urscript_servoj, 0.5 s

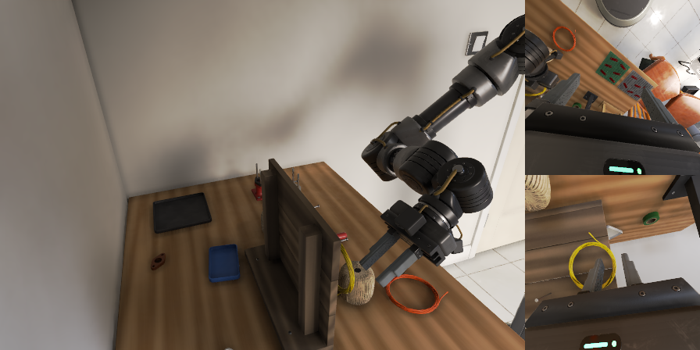R joints 35 32 -41 114 -29 -90 88, 618 -266 179, 78 -27 -57, 32 95 -1, 32. L joints 144 -8 -131 100 -31 44 -157, 457 -12 378, 0 0 -100, 0 100 0, 110. Torso joints 790. Base. Camera 1033 -63 597, -58 -67 -47, -74 67 -5
servoj([0.6152, 0.5635, -0.7228, 1.9902, -0.4995, -1.5772, 1.5406]) # right
rq_move(180) # right
servoj([2.5078, -0.1450, -2.2819, 1.7537, -0.5475, 0.7729, -2.7431]) # left
rq_move(0) # left
set_torso([0.790])
set_base([0.000, 0.000, 0.0000])

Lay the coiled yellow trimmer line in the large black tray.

servoj([0.6897, 0.5787, -0.7697, 1.8674, -0.4906, -1.4851, 1.5615]) # right
servoj([2.5087, -0.1443, -2.2810, 1.7555, -0.5476, 0.7722, -2.7421]) # left
